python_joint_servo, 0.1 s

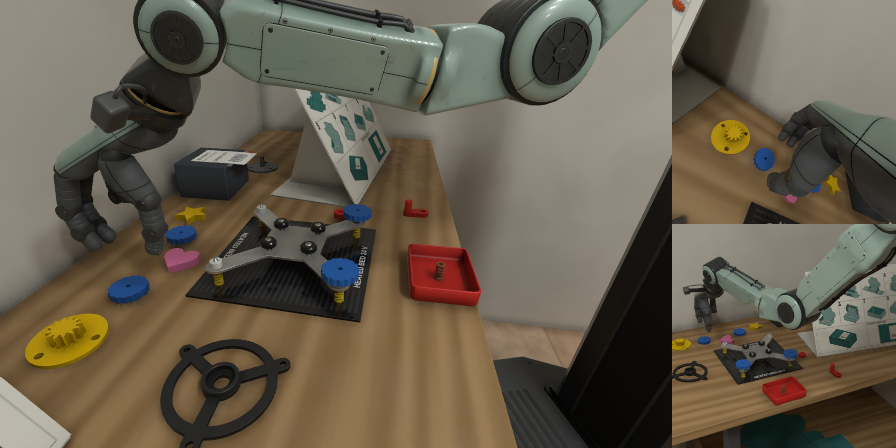R joints 0 34 65 -16 -66 25, 799 -38 87, -1 -1 -100, 91 -40 -1, 57, tips 19 18 148, 31 94 150, 9 94 150, -13 49 80. Torso joints 664. Camera 611 375 317, -16 -86 -48, -99 17 2
arm.servo_j([0.007, 0.592, 1.135, -0.272, -1.149, 0.442])
arm.gripper.move(0.057)
arm.move_thumb(0.019, 0.018, 0.148)
arm.move_index(0.031, 0.094, 0.150)
arm.move_middle(0.009, 0.094, 0.150)
arm.move_ring(-0.013, 0.049, 0.080)
torso.move(0.664)

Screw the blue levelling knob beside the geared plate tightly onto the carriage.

arm.servo_j([0.029, 0.619, 1.033, -0.214, -1.036, 0.358])
arm.move_index(0.030, 0.095, 0.150)
